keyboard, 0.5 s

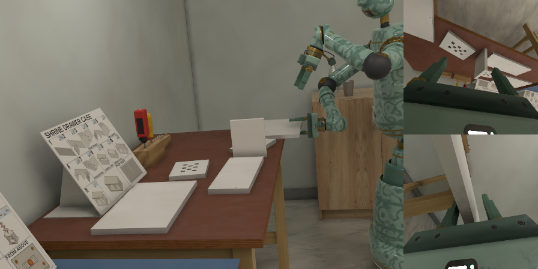R 380 484 2253, -97 0 24, 0 -100 -1, 50. L 360 244 1896, -49 87 2, -5 -1 -100, 100. Base. Camera 1297, -2 21 98, 99 11 0

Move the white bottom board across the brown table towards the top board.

R> a1 x50
